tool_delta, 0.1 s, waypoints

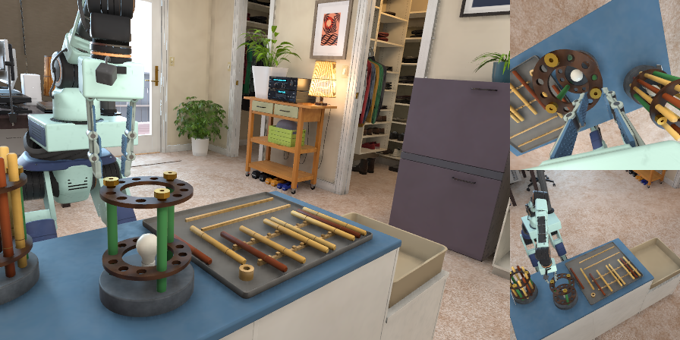R -246 176 643, -4 100 6, -86 -1 -51, 34. Base. Camera 1131, 2 25 97, 100 -7 0

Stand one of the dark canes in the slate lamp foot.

R492486456503500490485 B499500500
